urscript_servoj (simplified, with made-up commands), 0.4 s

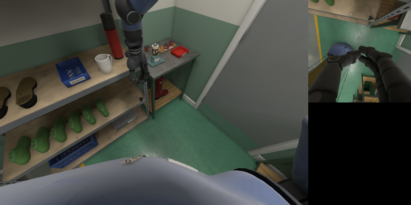R joints 138 -3 -127 115 -37 29 -116, 574 154 965, 0 0 -100, 78 -62 0, 0, tips 0 -7 176, 15 6 177, -15 7 178. Torso joints 592. Base. Camera 127 8 1397, 57 8 -82, 13 -99 0
servoj([2.4007, -0.0471, -2.2097, 2.0146, -0.6430, 0.5029, -2.0193])
rq_move(255)
set_thumb([0.000, -0.007, 0.176])
set_index([0.015, 0.006, 0.177])
set_middle([-0.015, 0.007, 0.178])
set_torso([0.592])
set_base([0.000, 0.000, 0.0000])

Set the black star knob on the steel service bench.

servoj([2.3979, -0.0462, -2.2129, 2.0117, -0.6420, 0.5035, -2.0230])
rq_move(254)
set_thumb([0.000, -0.007, 0.175])
set_index([0.015, 0.005, 0.178])
set_middle([-0.015, 0.006, 0.177])
set_base([-0.090, 0.060, 0.0488])
